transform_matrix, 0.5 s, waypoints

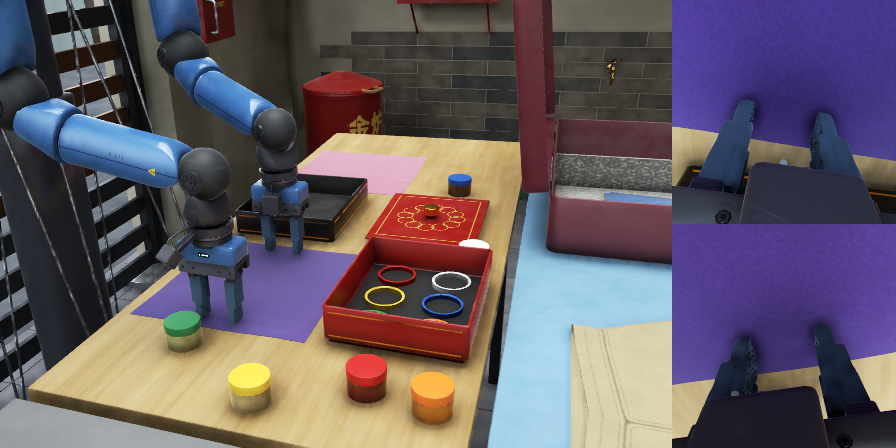R 373 -209 17, -1 0 -100, 100 -1 -1, 45. L 376 42 17, 0 0 -100, -100 1 0, 45. Base. Camera 838 -968 526, -31 87 -39, 95 32 -4
right matrix: 0.015 1.000 -0.010 0.373 1.000 -0.015 -0.002 -0.209 -0.002 -0.010 -1.000 0.017; gripper: 0.045
left matrix: -0.013 -1.000 0.000 0.376 -1.000 0.013 0.004 0.042 -0.004 0.000 -1.000 0.017; gripper: 0.045
base: 0.000 0.000 0.000

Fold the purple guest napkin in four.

right matrix: 0.014 1.000 -0.008 0.373 1.000 -0.015 -0.001 -0.209 -0.002 -0.008 -1.000 0.011; gripper: 0.013
left matrix: -0.013 -1.000 0.002 0.376 -1.000 0.013 0.002 0.042 -0.002 -0.002 -1.000 0.011; gripper: 0.018
